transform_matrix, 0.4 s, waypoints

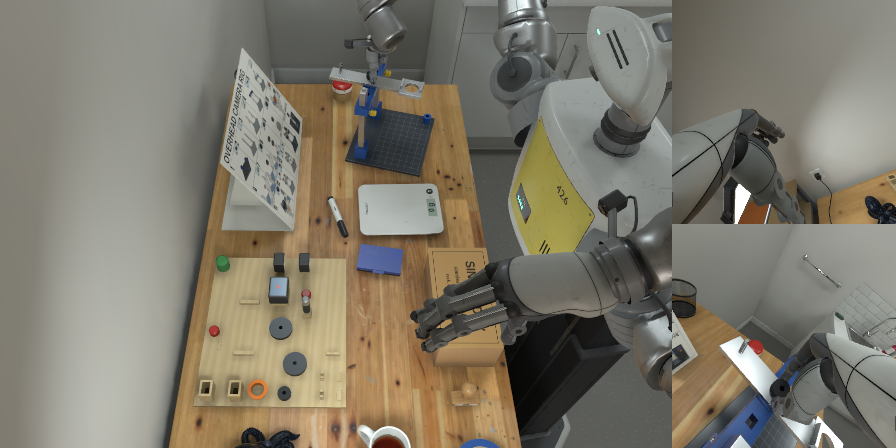R 284 -657 235, 2 3 -100, -16 -99 -4, 11, tips 15 31 134, 16 70 135, 7 47 72, -11 44 63. L 385 287 659, 49 3 -87, -87 -1 -49, 104, tips 9 10 133, 25 -112 135, 6 -113 135, -11 -113 131. Base. Camera 571 541 1229, -9 -58 -81, -99 16 0
right matrix: 0.986 -0.163 0.022 0.284 -0.163 -0.986 0.034 -0.657 0.016 -0.037 -0.999 0.235; gripper: 0.011; thumb: 0.015 0.031 0.134; index: 0.016 0.070 0.135; middle: 0.007 0.047 0.072; ring: -0.011 0.044 0.063
left matrix: 0.027 -0.872 0.489 0.385 -0.999 -0.012 0.034 0.287 -0.023 -0.489 -0.872 0.659; gripper: 0.104; thumb: 0.009 0.010 0.133; index: 0.025 -0.112 0.135; middle: 0.006 -0.113 0.135; ring: -0.011 -0.113 0.131
base: 0.000 0.000 0.000

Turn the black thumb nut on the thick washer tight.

right matrix: 0.556 -0.830 0.041 0.283 -0.831 -0.555 0.026 -0.656 0.001 -0.048 -0.999 0.235; gripper: 0.000; thumb: 0.018 0.061 0.123; index: 0.022 0.043 0.124; middle: 0.007 0.048 0.068; ring: -0.011 0.046 0.061
left matrix: 0.027 -0.872 0.489 0.384 -0.999 -0.012 0.033 0.287 -0.023 -0.489 -0.872 0.659
